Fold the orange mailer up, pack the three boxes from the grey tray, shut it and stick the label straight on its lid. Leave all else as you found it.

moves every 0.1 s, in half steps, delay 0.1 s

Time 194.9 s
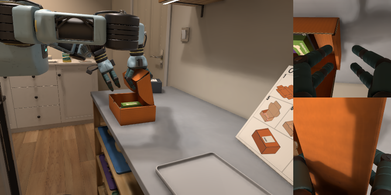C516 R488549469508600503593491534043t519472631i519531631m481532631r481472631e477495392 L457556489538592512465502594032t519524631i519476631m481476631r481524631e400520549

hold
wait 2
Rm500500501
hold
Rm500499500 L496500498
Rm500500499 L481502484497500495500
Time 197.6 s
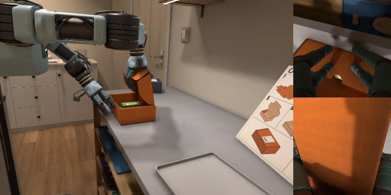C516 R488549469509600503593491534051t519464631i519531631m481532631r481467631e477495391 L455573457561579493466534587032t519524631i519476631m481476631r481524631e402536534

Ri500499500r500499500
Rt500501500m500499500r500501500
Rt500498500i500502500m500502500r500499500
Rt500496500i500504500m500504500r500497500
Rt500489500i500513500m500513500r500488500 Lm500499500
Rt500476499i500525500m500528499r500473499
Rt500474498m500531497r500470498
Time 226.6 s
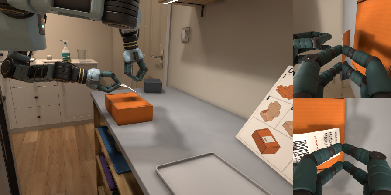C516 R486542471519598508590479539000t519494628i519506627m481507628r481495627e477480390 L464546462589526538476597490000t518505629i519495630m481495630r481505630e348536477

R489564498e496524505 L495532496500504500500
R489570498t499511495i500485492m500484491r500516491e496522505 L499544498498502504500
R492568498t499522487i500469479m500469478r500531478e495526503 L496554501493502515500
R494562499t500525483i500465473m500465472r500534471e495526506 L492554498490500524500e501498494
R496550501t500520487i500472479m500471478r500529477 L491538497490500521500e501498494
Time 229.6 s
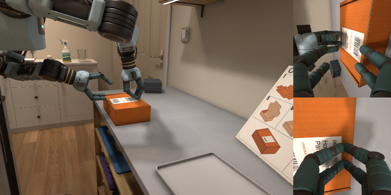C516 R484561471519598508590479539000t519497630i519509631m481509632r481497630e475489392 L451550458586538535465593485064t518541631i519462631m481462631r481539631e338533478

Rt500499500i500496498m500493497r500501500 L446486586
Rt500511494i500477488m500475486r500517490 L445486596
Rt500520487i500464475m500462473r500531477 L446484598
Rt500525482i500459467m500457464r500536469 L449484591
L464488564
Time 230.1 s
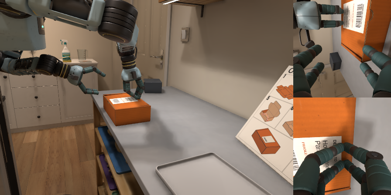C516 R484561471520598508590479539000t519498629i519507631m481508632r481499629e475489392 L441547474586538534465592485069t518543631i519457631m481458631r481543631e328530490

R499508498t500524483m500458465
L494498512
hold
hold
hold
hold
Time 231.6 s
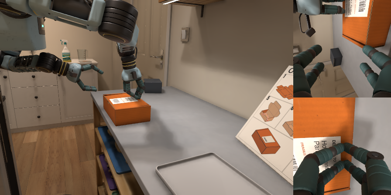C516 R484562471520598508590478539000t519498628i519507630m481508631r481498628e475489392 L438546480586538535465593485069t518543631i519457631m481458631r481543631e323528496

R450468477 L534490566
R431466467 L567482624501500502500e544526560
R428484467i500461469m500458467r500534472 L598476673499500503500e577536593
R445514477t500523485 L600472696497498507500e590530615
R469532487t500520487i500465473m500462471r500531476 L583470696495498513500e585510626
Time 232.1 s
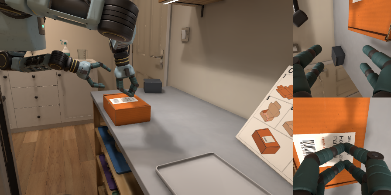C516 R474558466520598509590478539000t519499628i519507630m481508631r481499628e476488388 L450545501585539535464592486069t518543631i519457631m481458631r481543631e333533509

R485532496t500514492i500472481m500469479r500523483 L550470670493498517500
Rt500508495i500480488m500478486r500515490 L521472636493498517500
R482492491t500501499i500490495m500488493r500506496 L504478590493498515500
R467468484t500496501i500498499m500496498r500498500 L497488548
R454464479i500499499m500496498r500498500
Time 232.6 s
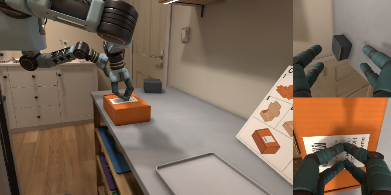C516 R471562465520598508590479539000t519497628i519508630m481508631r481498628e475490388 L458540530581548534455588481070t518543631i519457631m481457631r481543631e340530526

R446484474t500498501m500497498e501496487
R452514477e498506494
R471534486t500505498i500490495m500489494r500509495e497514499 L499498498
R485534493t500516490i500475483m500474482r500524483e497514502
R496522498t500524482i500465470m500464468r500534470
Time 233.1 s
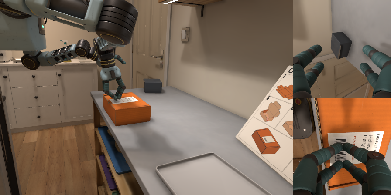C516 R462561461519598508590479539000t519495629i519507630m481507630r481495628e475490386 L458540532579550534454586480070t518543631i519457631m481457631r481543631e341530528

R498492497t500518488i500473479m500471478r500527479
R498462494t500518489i500471479m500470477r500528479
R506432474502500499500t500514492i500475483m500474482r500523484
R517416444504500495500t500498500i500493496m500492495r500505497
R529416412503500491500t500482503i500514502m500514501r500483503
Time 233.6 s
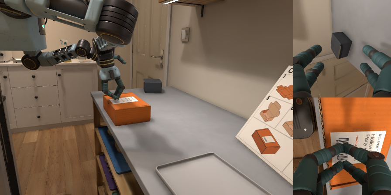C516 R463556459520598509590479539000t519496627i519506629m481506629r481497627e476487381 L458540532579550534454586480070t518543631i519457631m481457631r481543631e341530528

R540422392504500488500t500477503i500521503m500521502r500477504e480448370
R555428384504500488500t500481503i500520503e463444360
R571432385504500488500m500512501
R577438400504500488500t500498500i500505500
R574446417502500489500m500501500r500498500
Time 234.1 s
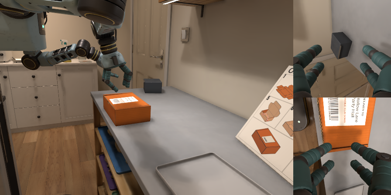C516 R474541438527595513588470538035t519474631i519525631m481525631r481475631e468477354 L458540532580550534454586480070t518543631i519457631m481457631r481543631e341530528

R557462441502500492500
R532478466r500501500
Ri500499500
R502496496
hold
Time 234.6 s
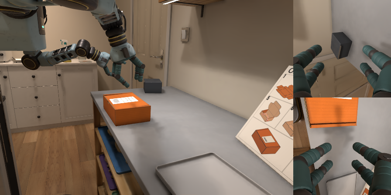C516 R483535429531594514586466538035t519474631i519526631m481526631r481475631e462475345 L458540532579550534454586480070t518543631i519457631m481457631r481543631e341530528

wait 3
R498500501 L497500499
L496500501
hold
hold
R497498499
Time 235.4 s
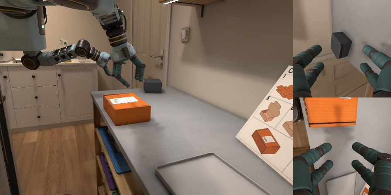C516 R483535429531594514586466537034t519474631i519525631m481526631r481475631e462475345 L458540532579550534454586480070t518543631i519457631m481457631r481543631e341530528

hold
hold
hold
hold
hold
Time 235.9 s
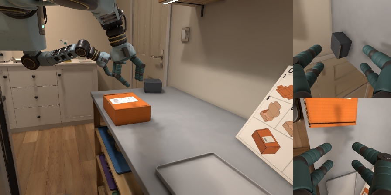C516 R483535429531594514586466537034t519474631i519525631m481526631r481475631e462474345 L458540532579550534454586480070t518543631i519457631m481457631r481543631e341529528

hold
hold
hold
hold
hold
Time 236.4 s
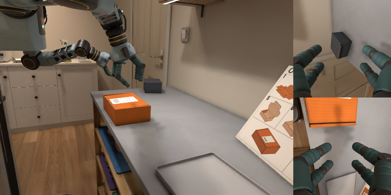C516 R483535429531594514586466537034t519474631i519525631m481526631r481475631e462474345 L458540532579550534454586480070t518543631i519457631m481457631r481543631e341529528

done
